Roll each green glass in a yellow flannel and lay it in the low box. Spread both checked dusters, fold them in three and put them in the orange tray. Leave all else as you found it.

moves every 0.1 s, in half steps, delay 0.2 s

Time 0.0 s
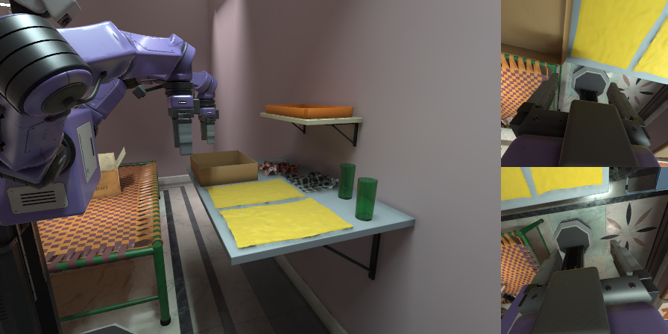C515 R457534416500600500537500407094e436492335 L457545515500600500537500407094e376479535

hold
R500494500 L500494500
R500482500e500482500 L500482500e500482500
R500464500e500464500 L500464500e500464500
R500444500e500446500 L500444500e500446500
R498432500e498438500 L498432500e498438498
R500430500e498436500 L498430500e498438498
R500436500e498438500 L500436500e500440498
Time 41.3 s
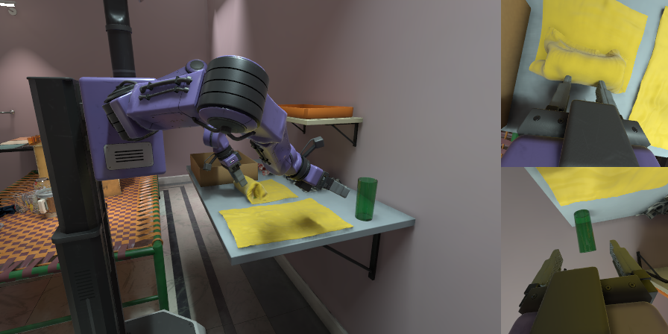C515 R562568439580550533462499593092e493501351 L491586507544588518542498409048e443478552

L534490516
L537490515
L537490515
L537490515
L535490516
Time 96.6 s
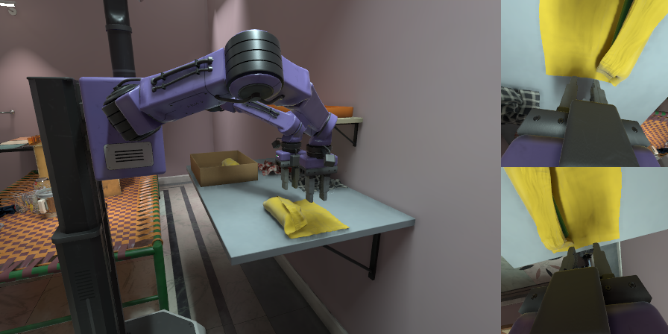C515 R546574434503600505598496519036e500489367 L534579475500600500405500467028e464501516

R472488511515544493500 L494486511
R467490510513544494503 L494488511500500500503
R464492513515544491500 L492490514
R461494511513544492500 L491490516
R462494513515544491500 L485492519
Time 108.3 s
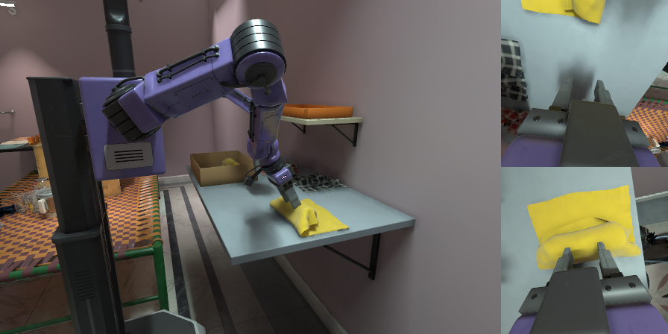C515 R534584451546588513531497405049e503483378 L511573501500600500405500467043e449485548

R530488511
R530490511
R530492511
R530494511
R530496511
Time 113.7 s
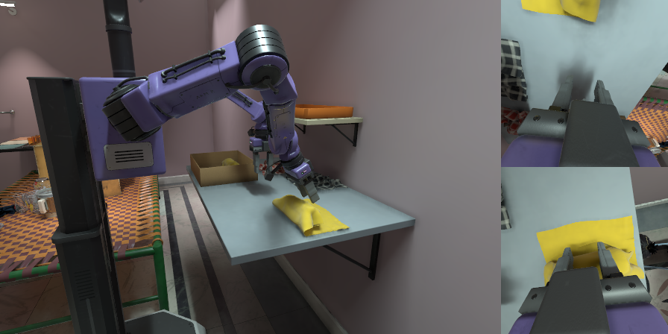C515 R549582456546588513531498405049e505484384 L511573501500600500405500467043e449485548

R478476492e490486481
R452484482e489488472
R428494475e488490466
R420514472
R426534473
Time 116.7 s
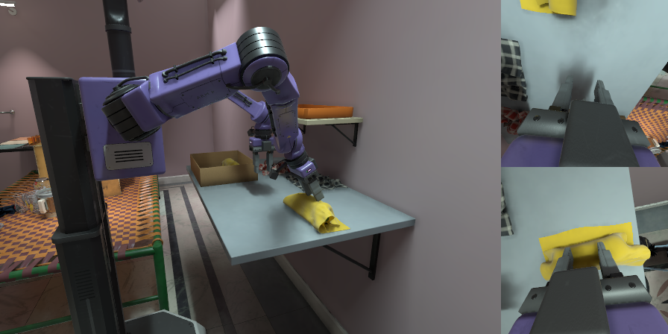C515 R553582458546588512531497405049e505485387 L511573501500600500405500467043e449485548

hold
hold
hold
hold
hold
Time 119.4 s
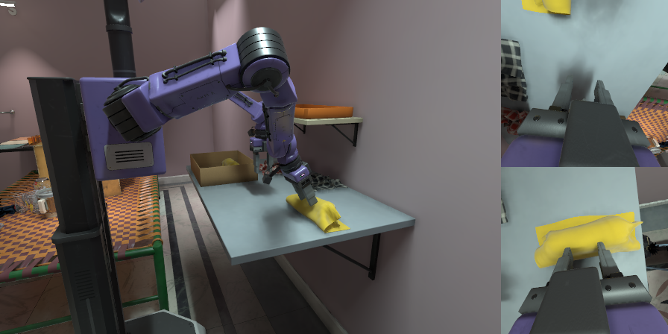C515 R547585456545588514534497406049e505485384 L511573501500600500405500467043e449485548

R505504503500498500500
R509508504500496500500
R516504507
R522498510
R527494511
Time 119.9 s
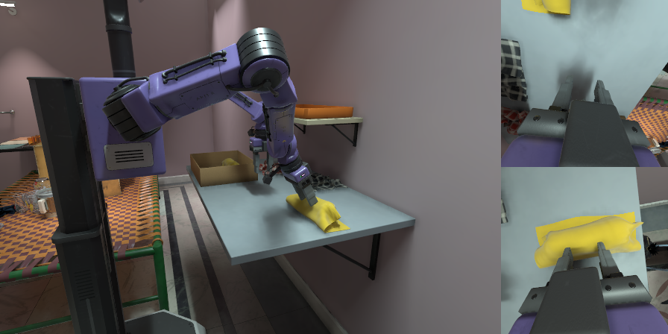C515 R548585457545588514535498406049e505486385 L511573501500600500405500467043e449485548

R531494513
R531492513
R533492512
R531492513
R531492513
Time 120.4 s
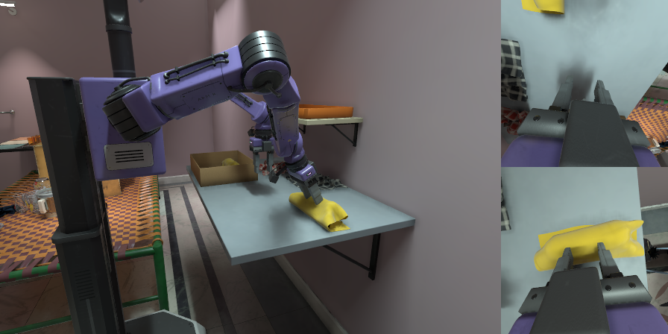C515 R553584459545588515535498406049e506486387 L511573501500600500405500467043e449485548

R531492513
R531492513
R531494513
R531498513e506516511
R531500513
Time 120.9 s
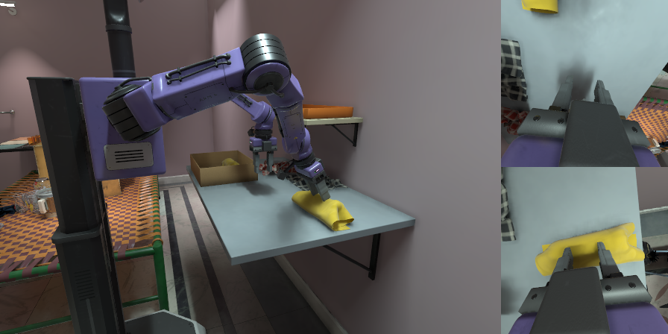C515 R559583461545588514535497406049e506487390 L511573501500600500405500467043e449485548

R530500511
R530504511
R531506513
R531508513
R528508511
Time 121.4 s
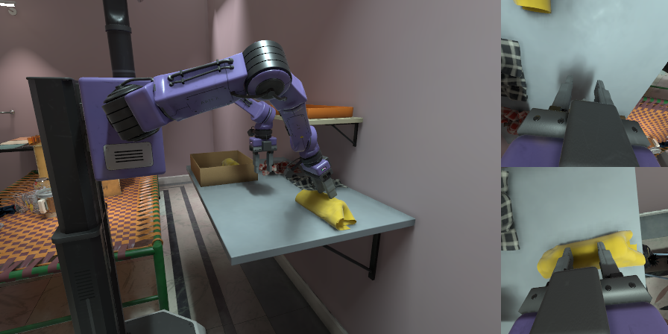C515 R565582464545588515535498406048e507489392 L511573501500600500405500467043e449485548

R520500507
R511490504
R502478500
R493468497
R476470490
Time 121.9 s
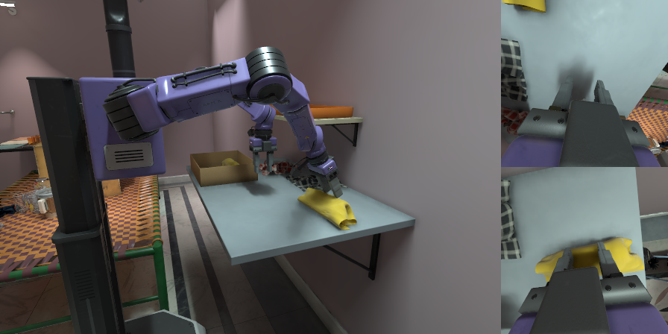C515 R570582466545588514535497406049e508491395 L511573501500600500405500467043e449485548

R456482484e490474469
R441502476e491480465
R436520473e494490467
R452538480
R474546491
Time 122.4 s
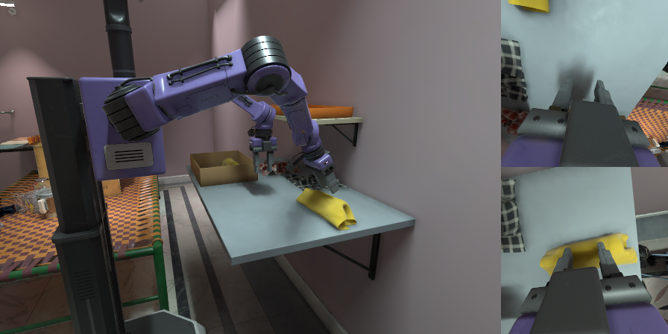C515 R565578464545588515535498406049e506487391 L511573501500600500405500467043e449485548

R493536497
R500522500
hold
hold
hold
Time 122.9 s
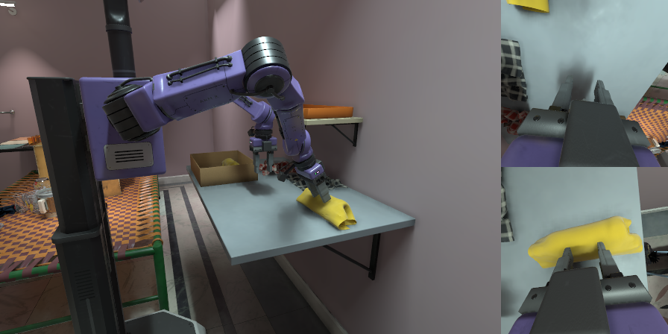C515 R559585461545588515535497406049e507488390 L511573501500600500405500467043e449485548

hold
R505504503500496500500
R509506504500494500500
R516504507
R522498510
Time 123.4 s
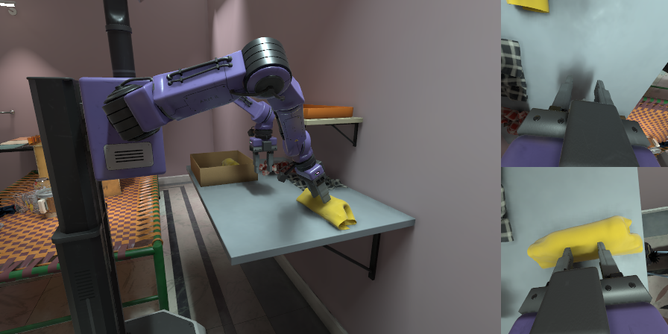C515 R559585461545588515536498407049e507489390 L511573501500600500405500467043e449485548

R527494513
R533494514
R533494514
R533494514
R531492515
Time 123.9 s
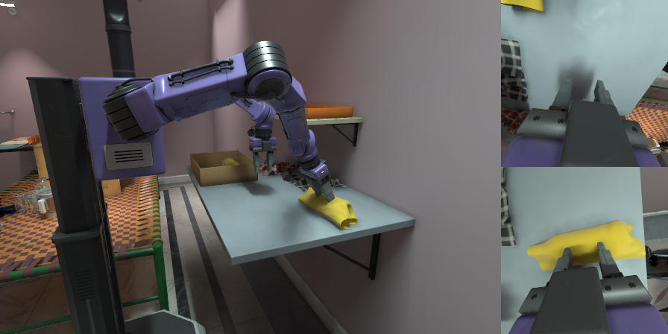C515 R564584464544588516538497407049e507490393 L511573501500600500405500467043e449485548

R531492513
R533494512
R533496514
R531496515
R529498513e505520513
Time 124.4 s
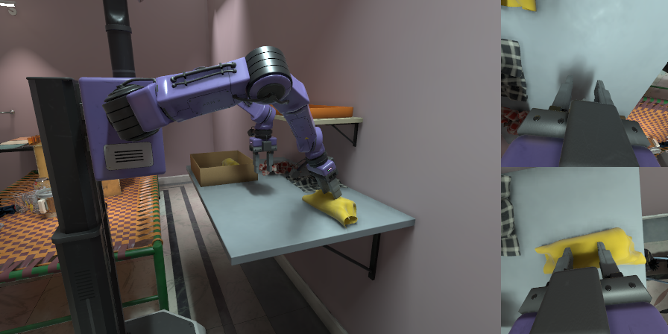C515 R570583466544588516538497407048e508492395 L511573501500600500405500467043e449485548

R522500508
R513500504500498500504
R504492501500494498500
R502484502497486494505
R502476502492476491500
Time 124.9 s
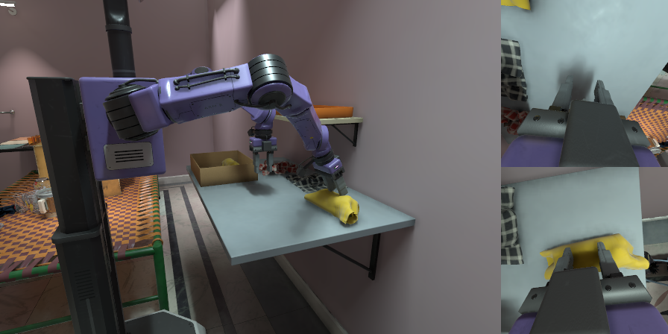C515 R575582468544588516538497408052e509495398 L511573501500600500405500467043e449485548

R500472502490468490504
R500478500488462488500
R498488498488458488504
R495496497487456486500e499502474
R493498495487456486504
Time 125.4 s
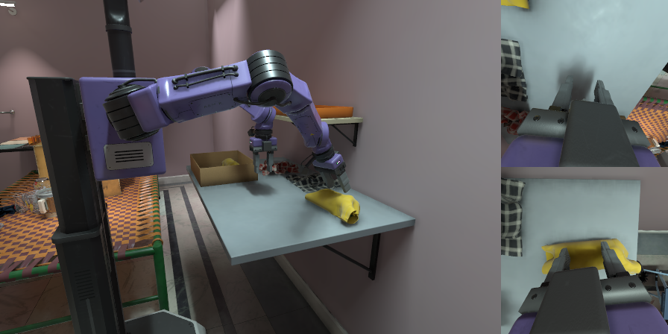C515 R575578468546586519554489417065e508492395 L511573501500600500405500467043e449485548

R490498492487456486500
R490498492487456486504
R490498490487456486500
R488498490487456486504e498506466
R490500490488456488500
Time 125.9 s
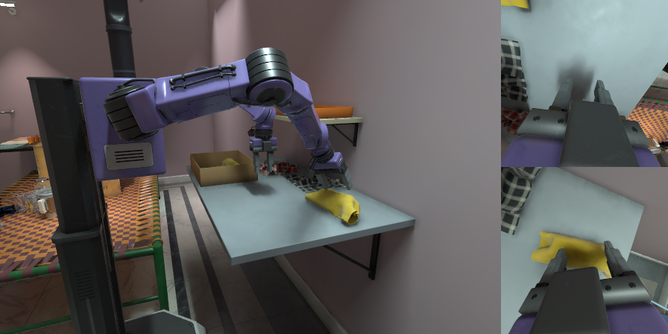C515 R574577467548584526576476439073e508492389 L511573501500600500405500467043e449485548

R488500490488456488504
R492500491488456488500
R493500493487456486503
R493502497485456486500
R495504497487456486503
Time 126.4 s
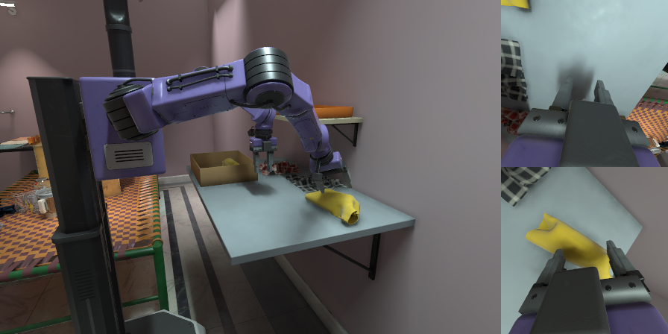C515 R572577465546582534588465468084e507494383 L511573501500600500405500467043e450485548

R495508497487456486500
R495512497487456486503e499518482
R495516497487456486500e501524486
R495518497487456486503
R498522498487456486500
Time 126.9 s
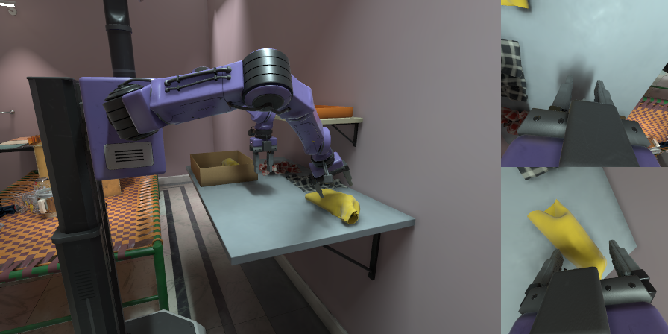C515 R571578465543582539589455496090e507495380 L511573501500600500405500467043e450485548

R498520498487458486500
R498520498488464490500
R498516498490470492500
hold
hold
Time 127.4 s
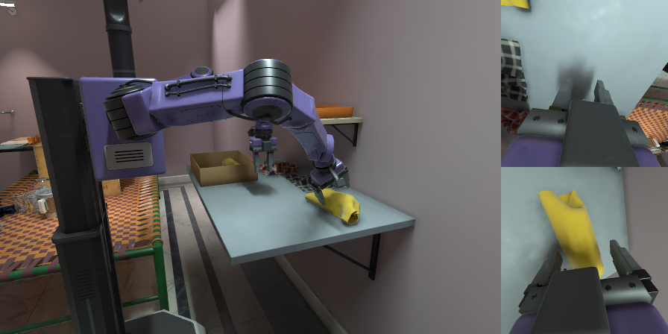C515 R570582464538582544581448526093e507499378 L511573501500600500405500467043e449485548

hold
hold
R504504501501498506500
R509510502500496512500
R515518503502494520500
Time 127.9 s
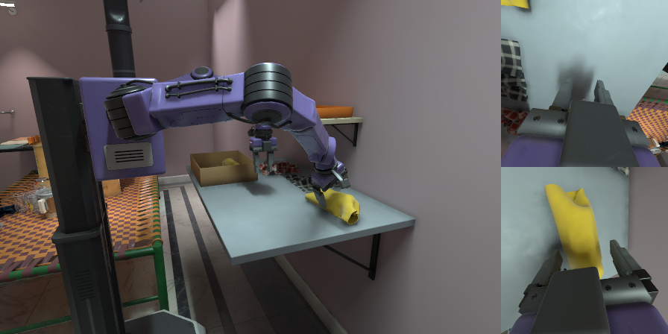C515 R570584464536582545578447534093e507501378 L511573501500600500405500467043e449485548

R518522507503492528500
R516526507502494532500
R512526510500494535500
R506528513498496535500
R503526516498496535500
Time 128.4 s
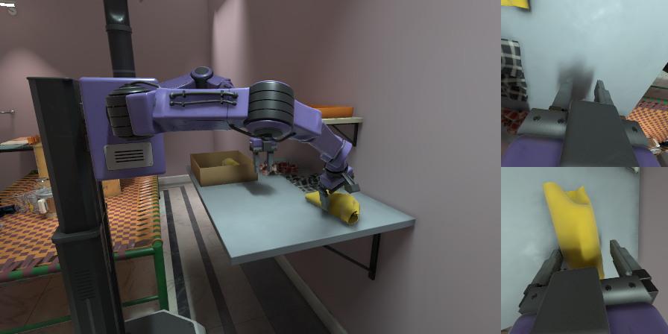C515 R573588465518587546585462537093e509509383 L511573501500600500405500467043e449485548

R499524514500496531500
R498518513500496524492
R499512508501498514500
R503504506
R503500504500500502492
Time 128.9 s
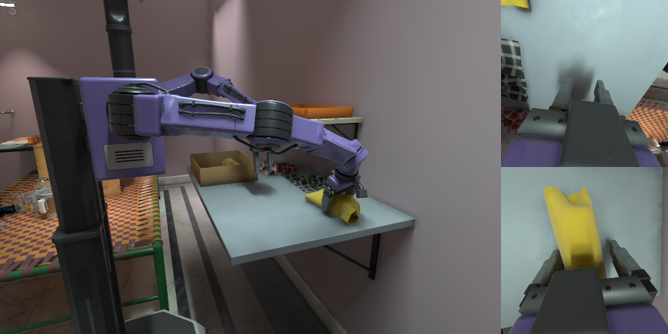C515 R573593468499589546590480540085e510517395 L511573501500600500405500467043e449485548

hold
R502500500
R502500500500500498492
hold
R502500500500500500492
